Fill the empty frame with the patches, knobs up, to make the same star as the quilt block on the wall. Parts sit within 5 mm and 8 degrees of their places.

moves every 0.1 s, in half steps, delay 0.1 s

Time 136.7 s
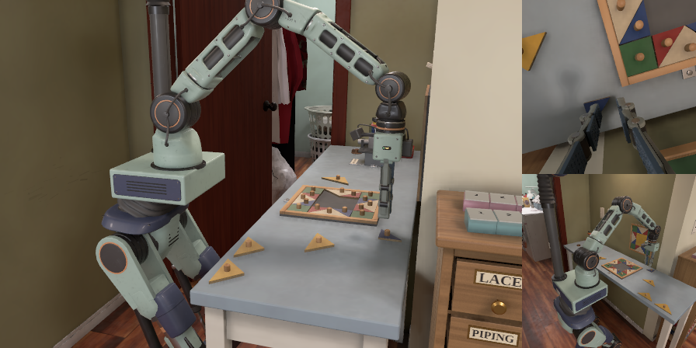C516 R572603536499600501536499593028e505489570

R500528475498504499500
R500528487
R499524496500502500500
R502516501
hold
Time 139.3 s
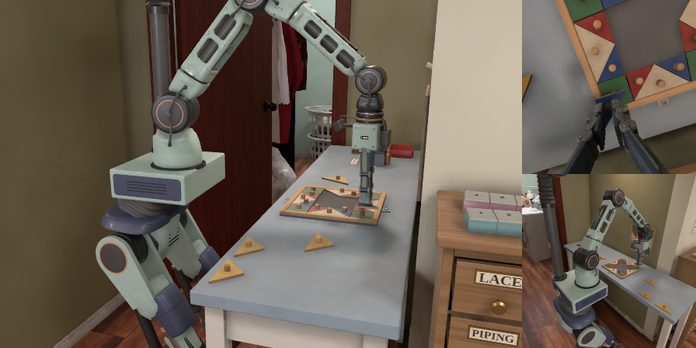C516 R563601557500600500539500592011e496479582

R471500602
R469500601
R469500601502498501500
R471500600
R473502594
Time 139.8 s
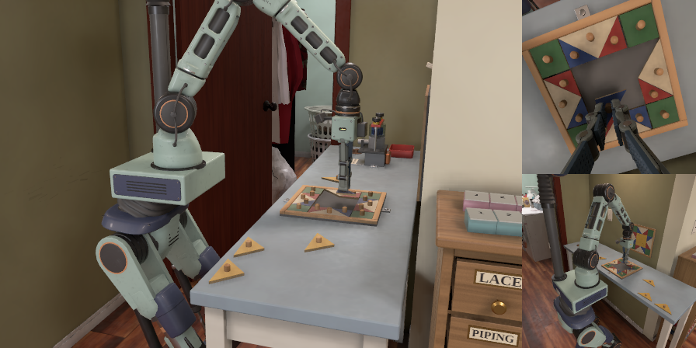C516 R554600585499600500538500593011e488474592

R475502582
R479506563500498500500
R489512541
R493518523
R497522510
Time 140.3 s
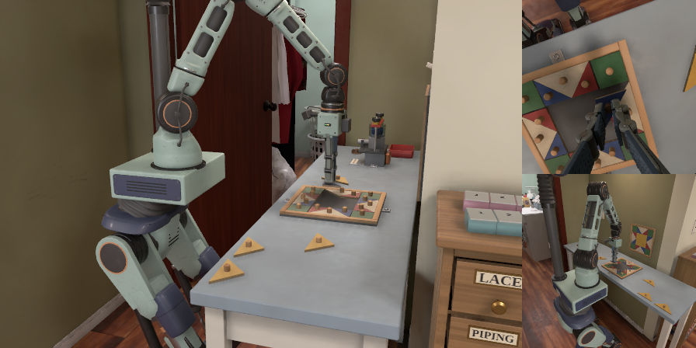C516 R548602604499600500537501593011e484472598

R499518502
hold
hold
hold
R502506501
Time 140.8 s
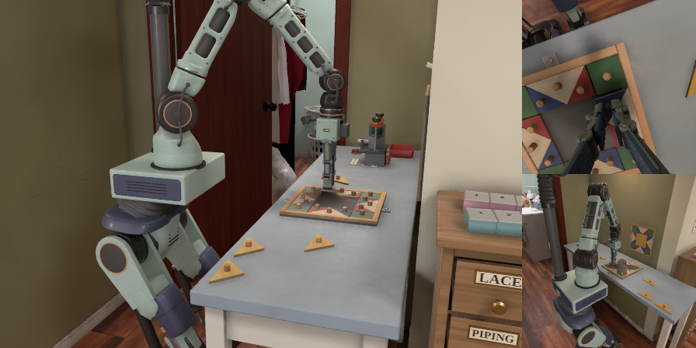C516 R547605605499600500537500593011e486473599

R502512501
R502516501
R500516500
R499512502
R501508504
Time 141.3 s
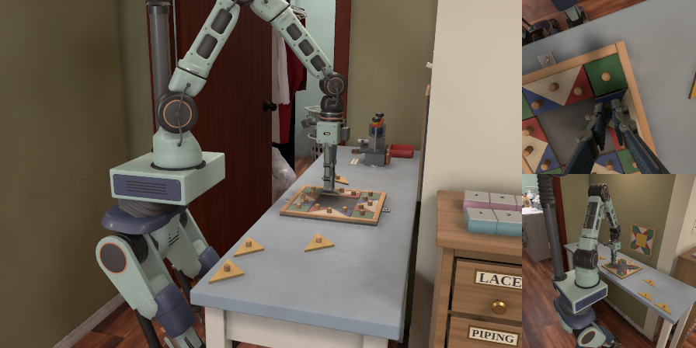C516 R548608605499600500537500593011e488475599

R501504504
hold
hold
R500498500500500500516
hold
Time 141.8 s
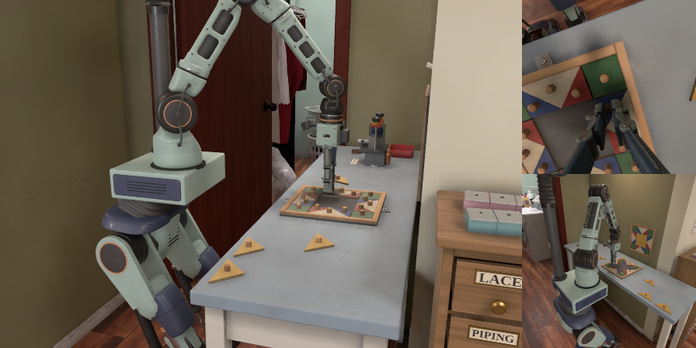C516 R548609606499600500537500593011e489475600

R500500500
hold
R500498500
R500486500
R501472503500502500500
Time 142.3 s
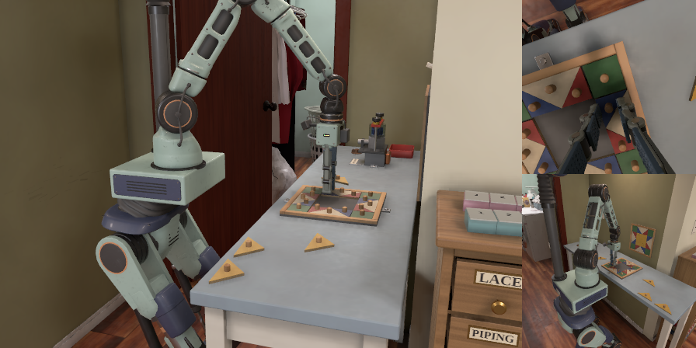C516 R548609606499600500537500593028e488475600

R503468516500506500500
R510472533500510500500
R518484554500518500500
R524496573500524500500
R529502590500528500500
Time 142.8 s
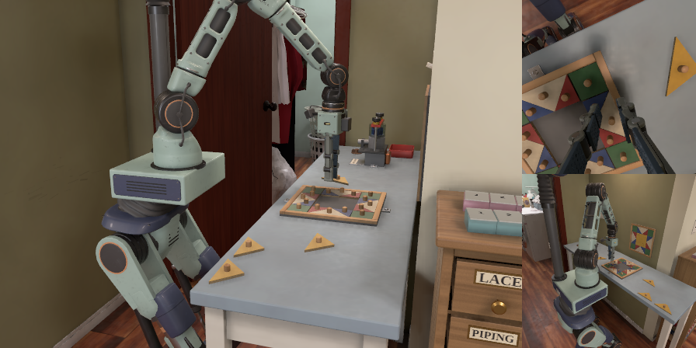C516 R550602615499600500546500589028e486474602

R533502597500532500500
R533500597500532500500
R531502590500530500500
R524512573503524499500
R519522557503520499500
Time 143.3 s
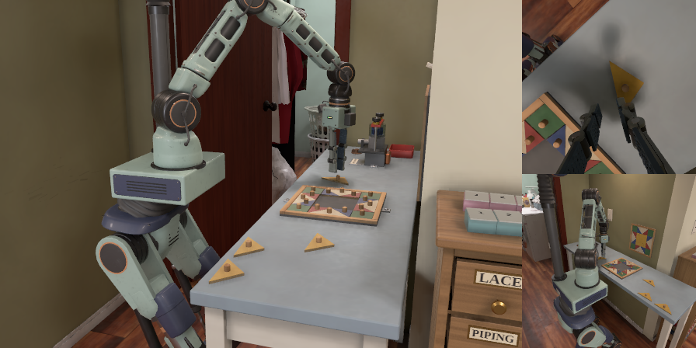C516 R558603639499600499569502572028e491481615

R514528534501512498500
R506528519501506498500e511518523
R502526507
R501520503
R500512500
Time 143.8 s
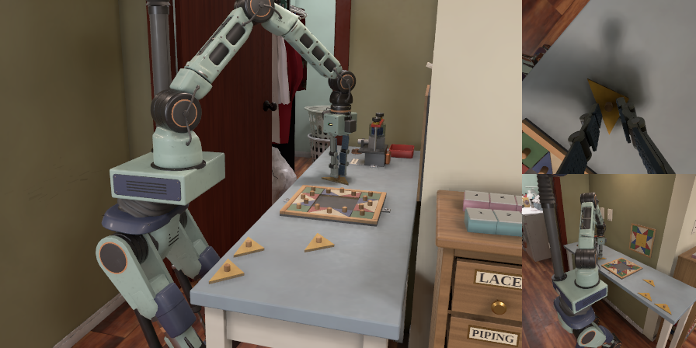C516 R561610646499600500575501566028e495486622

R500504500
hold
hold
R500500500500500500472
hold
hold
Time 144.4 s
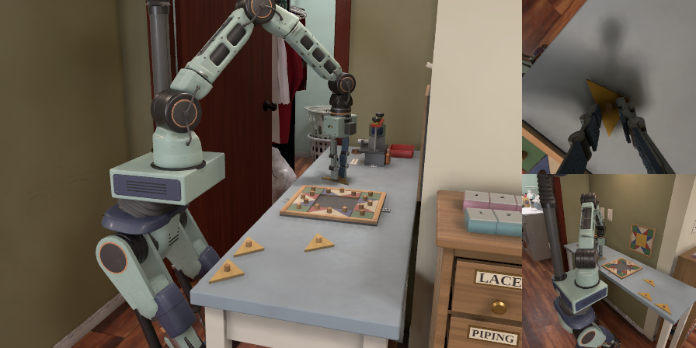C516 R561611646499600500575500566027e496487623

hold
hold
hold
R500492500
R500478500
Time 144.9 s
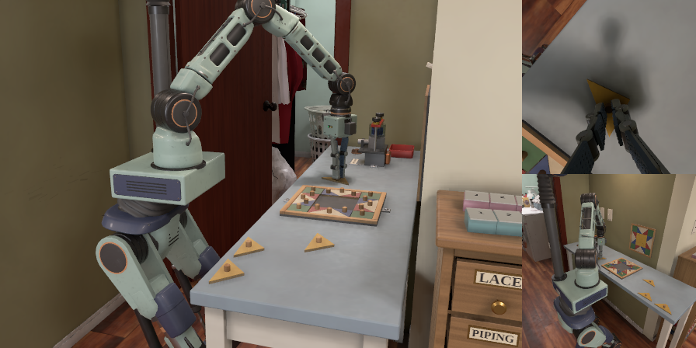C516 R561611646499600500575500566011e496487623

R499466497500498500500
R499462491500494500500
R499464483499486502500
R500470475499478502500
R498482468500470500500
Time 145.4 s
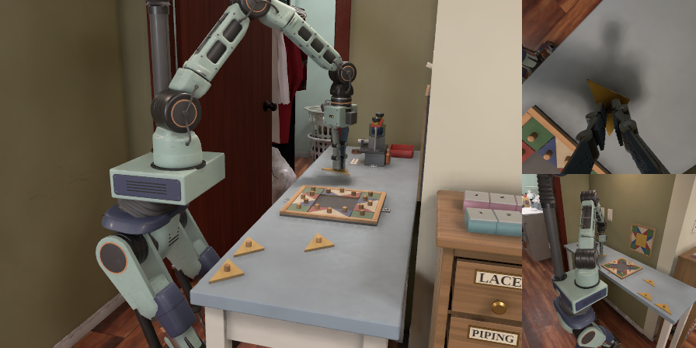C516 R561602644499600500569501572012e493483620

R498492461500464500500
R499498458500462500500
R499500458499462502500
R497500459499462502500
R497502459500462500500
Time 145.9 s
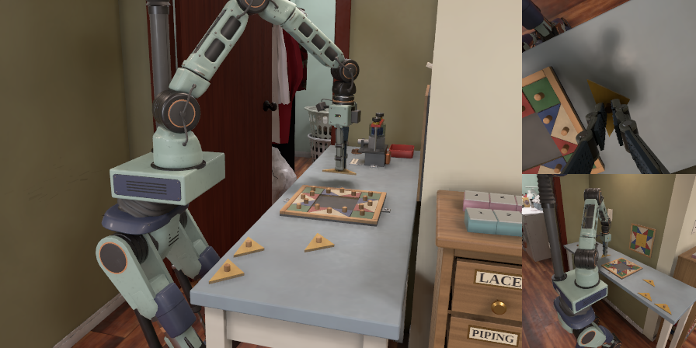C516 R560600633499600500541501591012e492480612

R497500457500462500500
R499498458500464500500
R499500458500462500500
R499502460500462500500
R497500459500462500500
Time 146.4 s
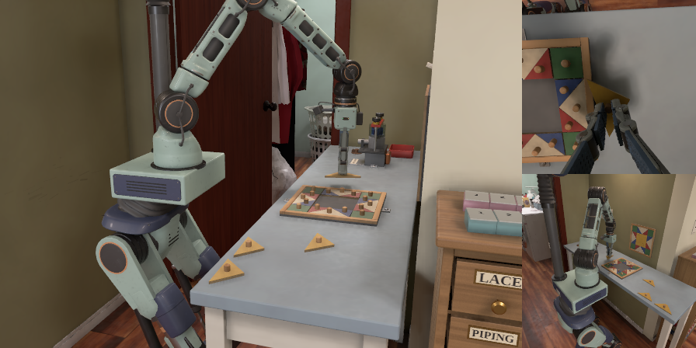C516 R560600622499600500507500600012e492478605

R497500457500462500500
R499500458500462500500
R499500458497462501500
R497500459498462499500
R497500457500462500500
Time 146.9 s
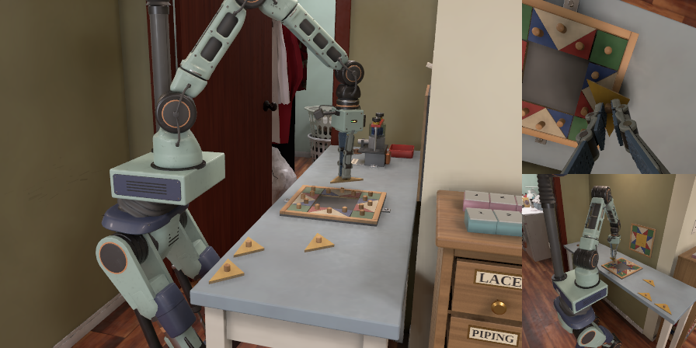C516 R560600611499600499471500596012e492477598

R499500458500462500500
R499500458500462500500
R497500459500462500500
R497500459500462500500
R497500457500462500500
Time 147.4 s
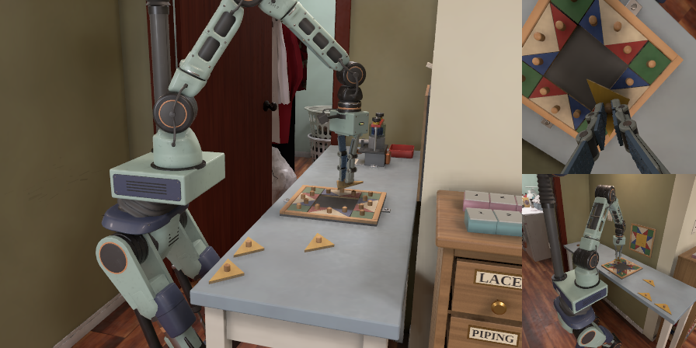C516 R559601599499600500439500579012e491476591

R499500458500462500500
R499500458500462500500
R497500459499462502500
R496500461499464502500
R499502466500468500500
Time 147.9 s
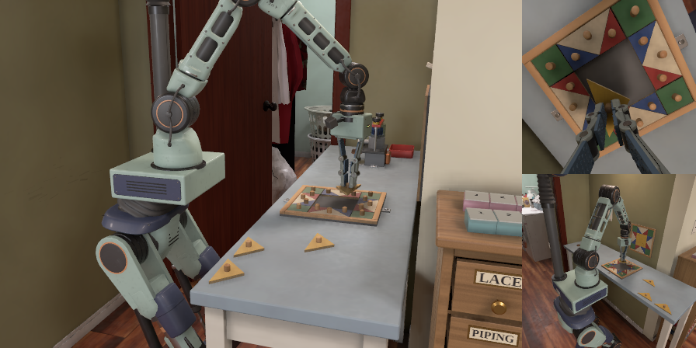C516 R559600588499600500415499553012e491476584

R500506475500476500500
R499512483500484500500
R501518492500492500500
R499522496
R500518500
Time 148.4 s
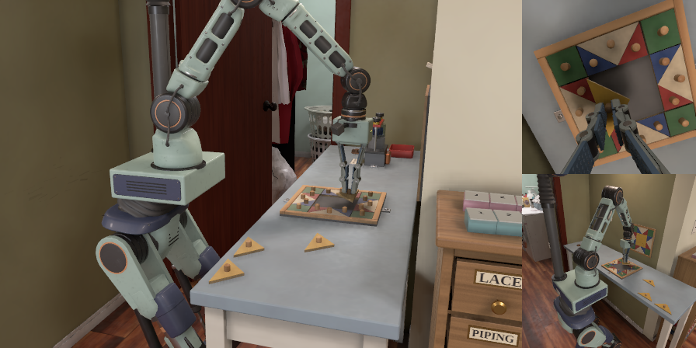C516 R559604583499600500408499538012e492477580

R500508500
hold
hold
hold
R500506500
R499512502
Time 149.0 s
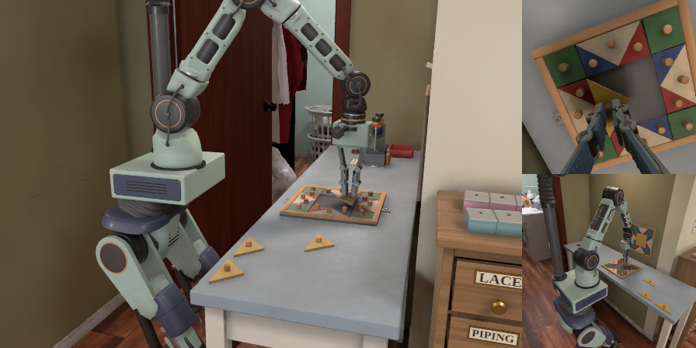C516 R559605583499600500408499538012e493478580

R499516502
R500516500
R501514498
R503510497
hold
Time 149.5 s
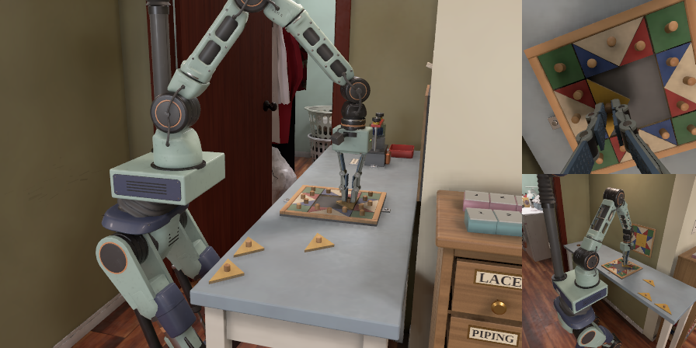C516 R559609583499600500408499538012e495479580

hold
hold
R500500500501500498516
hold
hold
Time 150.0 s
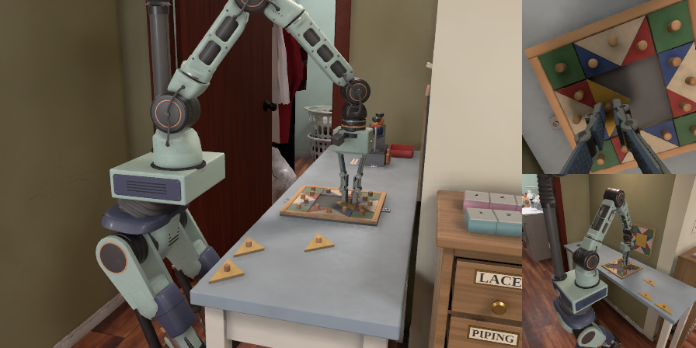C516 R559609582499600500408499538020e495479579

hold
R500496500
R500484500
R498472499
R489470490500502500500
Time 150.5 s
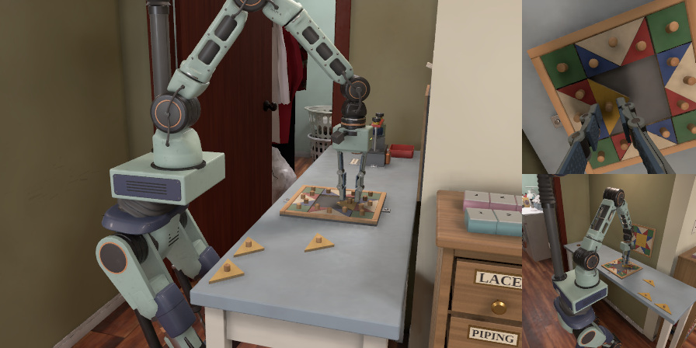C516 R559607583500600501408500538028e494479579

R478474478499508502500
R463484460499514502500
R448494447500518500500
R434498438500520500500
R428500430500524500500
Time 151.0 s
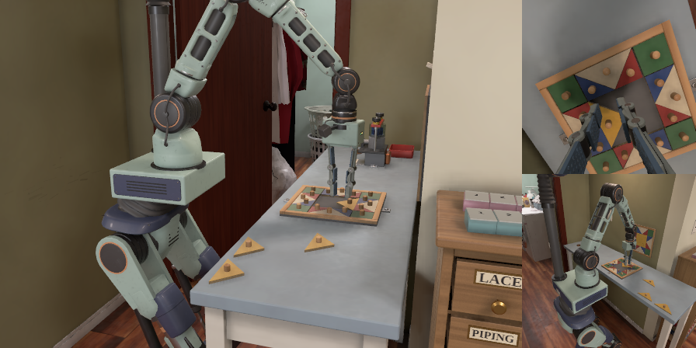C516 R550603573500600500412500548028e486474578

R429500428500524500500
R427500428500524500500
R429500428499524502500
R427500428499526502500
R429500428499524502500
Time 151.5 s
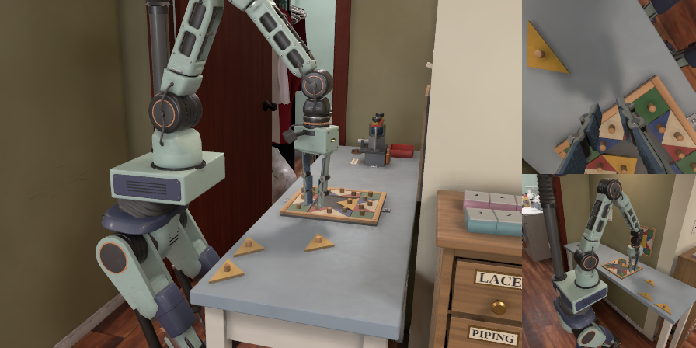C516 R531603553500600501426499567028e475469575

R426500429499524502500
R427500428499524502500
R427500428500524500500
R426500429500524500500
R427500428497524501500
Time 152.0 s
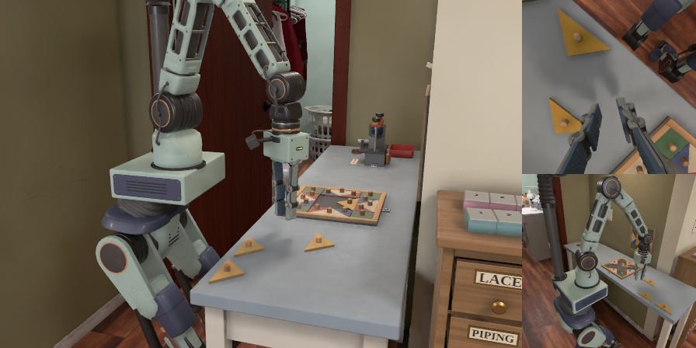C516 R511603534500600501443499582028e467467571

R430500431497524501500
R436502437499522502500
R449512450499518502500
R461522460499514502500
R475526475499508502500
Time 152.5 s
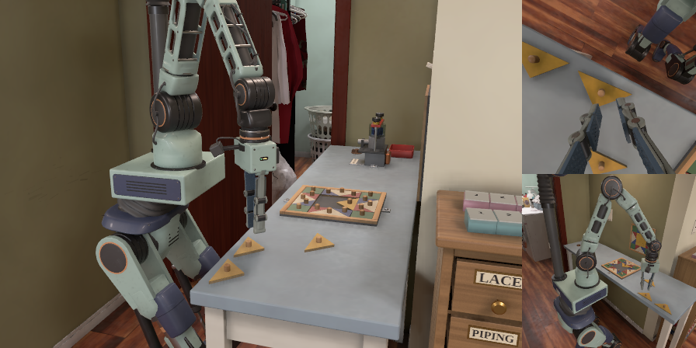C516 R495604517500600501460499592028e463468566

R486528485498504499500
R494526494498502499500
R498522499
hold
hold
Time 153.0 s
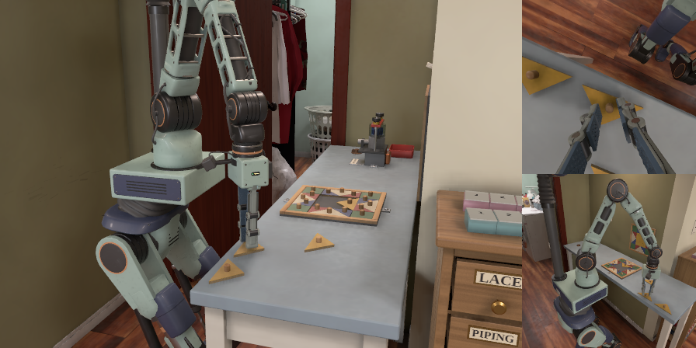C516 R493611514500600501463499593028e466470560

R500500500
hold
hold
hold
R500500500500500500472
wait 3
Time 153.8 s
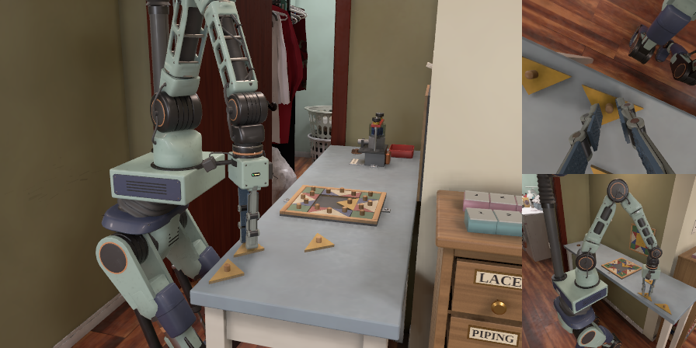C516 R493611514500600501463499593022e466471560

hold
hold
R500492500
R500480500
R503468505500502500500
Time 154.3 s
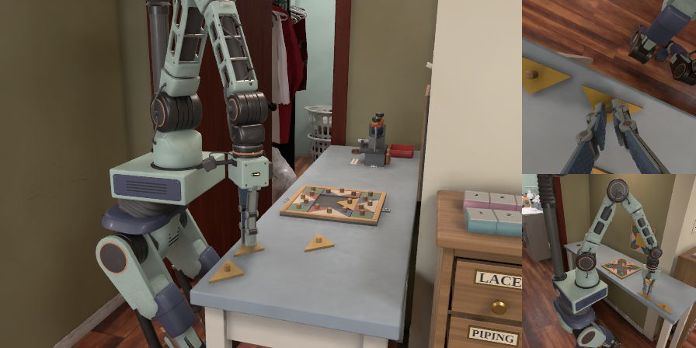C516 R493610514500600501463499593012e466470560

R509460511500508500500
R520462523500514500500
R531470535502520501500
R537482548502526501500
R543492556500532500500
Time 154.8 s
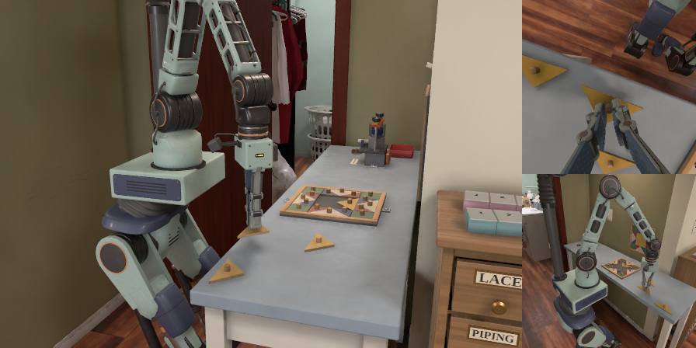C516 R496601519500600500472500596012e462467568

R548498560500536500500
R550502561502536501500
R550502561503536499500
R547500562501536498500
R547500562501536498500
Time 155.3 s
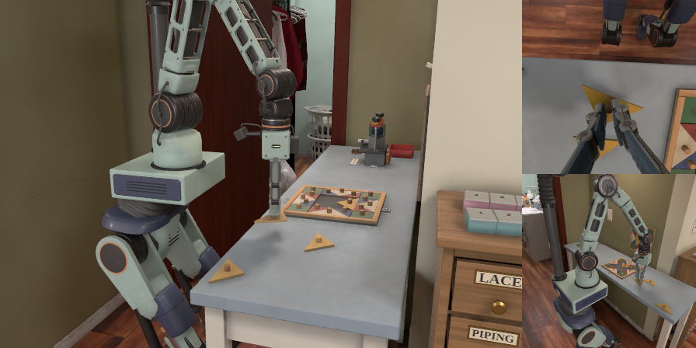C516 R508600535499600500504500600012e464466574

R549500562501538498500
R550500561502536501500
R548500560502536501500
R548500560501536498500
R548500560501536498500
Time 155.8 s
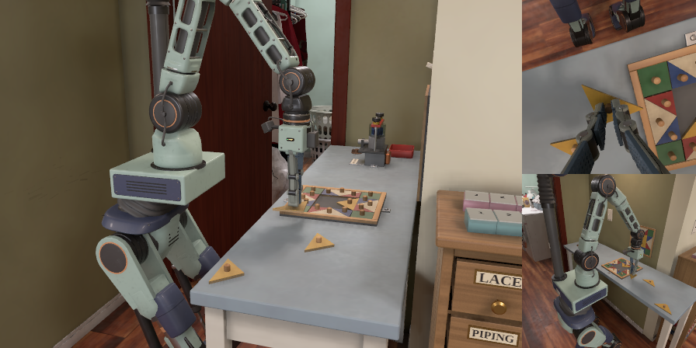C516 R521600552499600500537500593012e468466579

R548500560501536498500
R548500560502536501500
R547500562502536501500
R548500560501536498500
R548500560501536498500
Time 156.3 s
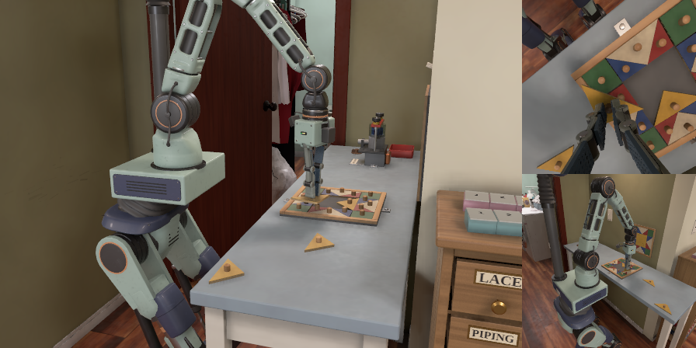C516 R534600568499600500566501575012e474468584

R548500560500536500500
R550498561500536500500e530512531
R547500562501536498500
R545500557501534498500
R539504549500530500500
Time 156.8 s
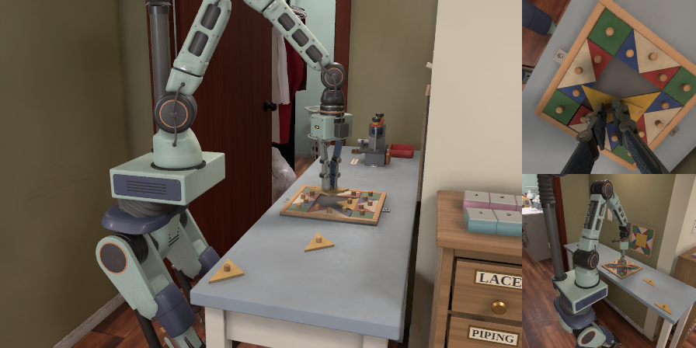C516 R546600585499600500587501549012e482471591

R530508537502522501500
R521514526501514498500
R510518514501508498500
R504520506
R500516500
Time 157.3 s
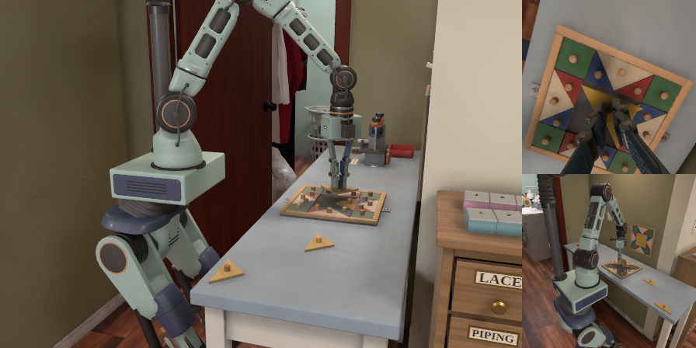C516 R553603594499600500595501532012e488474596

R499508497
hold
R500500500
hold
R502504501
R502508501
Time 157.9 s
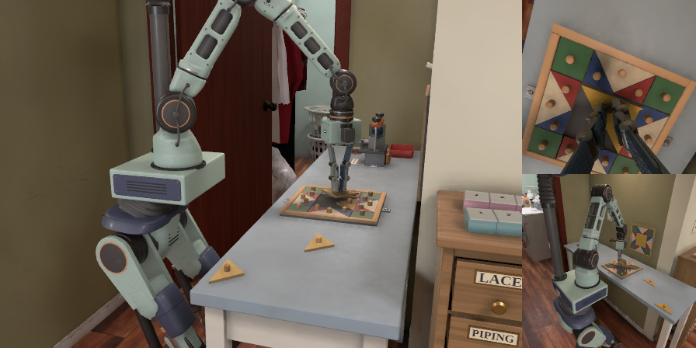C516 R553605594499600500595501532012e489475596

R502514501
R500516500
R499516502
R501510503
hold
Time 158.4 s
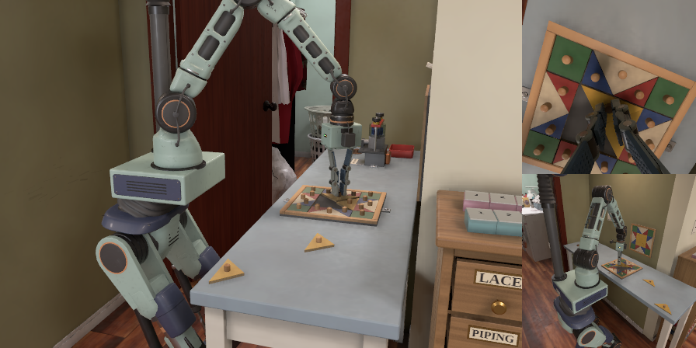C516 R553609594499600500595501532012e492477596

hold
R500500500
hold
hold
R500500500500500500516
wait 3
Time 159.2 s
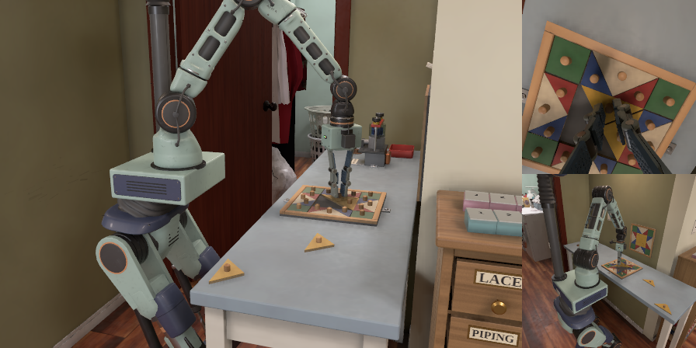C516 R554609594499600500595501532022e492477596

hold
hold
R500492500
R500478500
R496470494
R487470481
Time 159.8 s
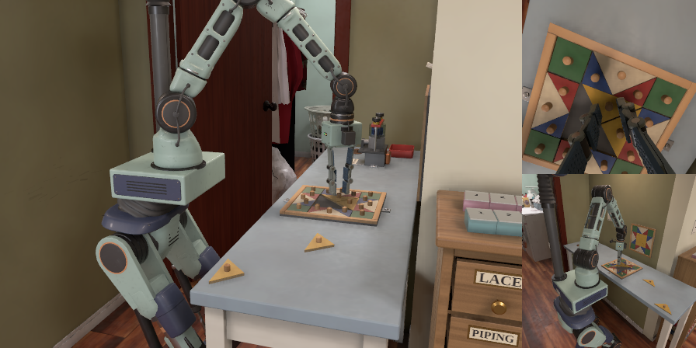C516 R554606594499600500595501532028e491476596

R475480462
R464490444
R454498430500502500500
R446500421
R441500415
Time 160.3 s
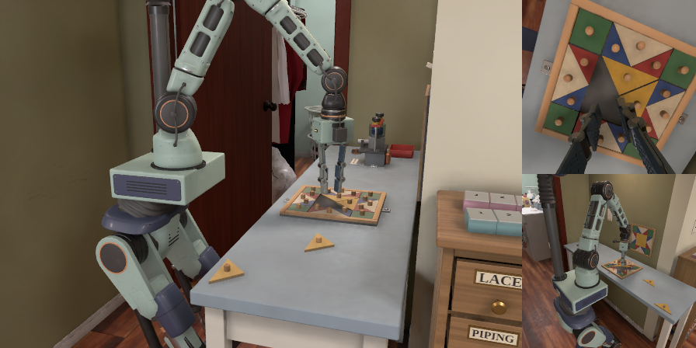C516 R545603581500600500595500531028e484472591

R443500412
R442500414
R442500414
R440502413
R442500414499502502500
